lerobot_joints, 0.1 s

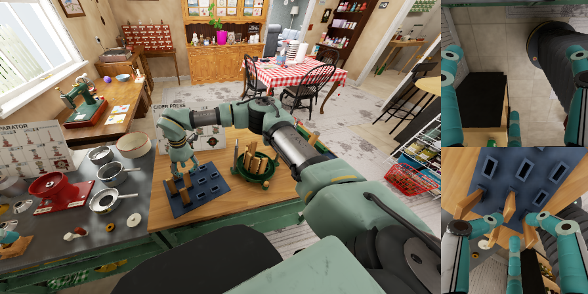R joints 89 16 -97 87 -121 100 34, 521 -33 169, 0 -1 -100, -99 -12 1, 36, tips 0 -26 147, 23 13 146, -22 13 146. L joints 102 80 -69 131 -126 148 -73, 294 381 363, 0 0 -100, 36 -93 0, 142, tips 0 82 147, 71 -41 147, -71 -41 147. Torso joints 429. Base. Head -22 43. Camera 103 -27 669, 68 -27 -69, -37 -93 0
{"right_j1.pos": 88.9, "right_j2.pos": 15.6, "right_j3.pos": -96.9, "right_j4.pos": 86.8, "right_j5.pos": -121.3, "right_j6.pos": 99.7, "right_j7.pos": 33.9, "right_grip.pos": 25, "right_thumb_x.pos": 0.0, "right_thumb_y.pos": -26.1, "right_thumb_z.pos": 146.7, "right_index_x.pos": 22.5, "right_index_y.pos": 13.2, "right_index_z.pos": 146.4, "right_middle_x.pos": -22.1, "right_middle_y.pos": 12.9, "right_middle_z.pos": 146.5, "left_j1.pos": 102.2, "left_j2.pos": 80.1, "left_j3.pos": -69.2, "left_j4.pos": 131.2, "left_j5.pos": -125.9, "left_j6.pos": 148.1, "left_j7.pos": -73.1, "left_grip.pos": 100, "left_thumb_x.pos": 0.0, "left_thumb_y.pos": 82.0, "left_thumb_z.pos": 146.6, "left_index_x.pos": 71.1, "left_index_y.pos": -41.0, "left_index_z.pos": 146.5, "left_middle_x.pos": -71.1, "left_middle_y.pos": -41.0, "left_middle_z.pos": 146.5, "t1.pos": 428.8, "forward.pos": 0.0, "left.pos": 0.0, "turn_left.pos": 0.0, "pan.pos": -21.6, "tilt.pos": 43.2}

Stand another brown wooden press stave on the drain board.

{"right_j1.pos": 88.2, "right_j2.pos": 14.5, "right_j3.pos": -97.0, "right_j4.pos": 85.3, "right_j5.pos": -121.8, "right_j6.pos": 98.8, "right_j7.pos": 33.7, "right_grip.pos": 25, "right_thumb_x.pos": 0.0, "right_thumb_y.pos": -25.9, "right_thumb_z.pos": 146.7, "right_index_x.pos": 22.6, "right_index_y.pos": 13.5, "right_index_z.pos": 146.3, "right_middle_x.pos": -21.5, "right_middle_y.pos": 13.5, "right_middle_z.pos": 146.2, "left_j1.pos": 102.2, "left_j2.pos": 80.0, "left_j3.pos": -69.1, "left_j4.pos": 131.2, "left_j5.pos": -125.8, "left_j6.pos": 148.1, "left_j7.pos": -72.9, "left_grip.pos": 100, "left_thumb_x.pos": 0.0, "left_thumb_y.pos": 82.0, "left_thumb_z.pos": 146.6, "left_index_x.pos": 71.1, "left_index_y.pos": -41.0, "left_index_z.pos": 146.5, "left_middle_x.pos": -71.1, "left_middle_y.pos": -41.1, "left_middle_z.pos": 146.5, "t1.pos": 428.8, "forward.pos": 0.0, "left.pos": -0.1, "turn_left.pos": 0.0, "pan.pos": -21.6, "tilt.pos": 43.2}
